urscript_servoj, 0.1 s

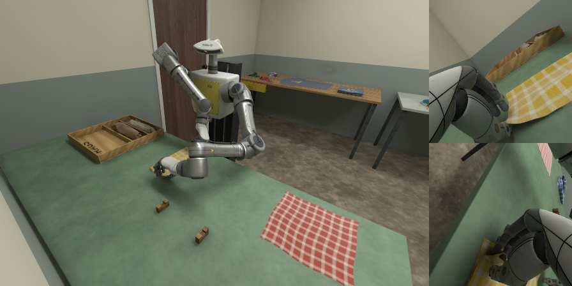R joints 127 5 -106 98 -105 46 -132, 449 190 846, 40 -36 -84, 33 91 -24, 18, tips 16 34 134, 25 67 135, 6 67 135, -12 68 131. L joints 44 45 -21 79 114 -76 -62, 688 215 844, 5 -49 -87, -8 87 -49, 18, tips 16 -33 134, 25 -67 135, 6 -68 135, -11 -68 131. Torso joints 604. Base. Camera 1122 794 1410, -71 -50 -50, -59 80 3
servoj([2.2181, 0.0888, -1.8572, 1.7020, -1.8314, 0.8073, -2.2996]) # right
rq_move(212) # right
set_thumb([0.016, 0.034, 0.134]) # right
set_index([0.025, 0.067, 0.135]) # right
set_middle([0.006, 0.067, 0.135]) # right
set_ring([-0.012, 0.068, 0.131]) # right
servoj([0.7750, 0.7936, -0.3585, 1.3811, 1.9902, -1.3265, -1.0795]) # left
rq_move(211) # left
set_thumb([0.016, -0.033, 0.134]) # left
set_index([0.025, -0.067, 0.135]) # left
set_middle([0.006, -0.068, 0.135]) # left
set_ring([-0.011, -0.068, 0.131]) # left
set_torso([0.604])
set_base([0.000, 0.000, 0.0000])

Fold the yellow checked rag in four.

servoj([2.1983, 0.0752, -1.8161, 1.6909, -1.9072, 0.8367, -2.2370]) # right
set_thumb([0.015, 0.033, 0.134]) # right
set_middle([0.006, 0.068, 0.135]) # right
servoj([0.7832, 0.8137, -0.3589, 1.3661, 1.9886, -1.3526, -1.0851]) # left
set_thumb([0.015, -0.033, 0.134]) # left
set_torso([0.603])
set_base([0.000, 0.000, 0.0001])
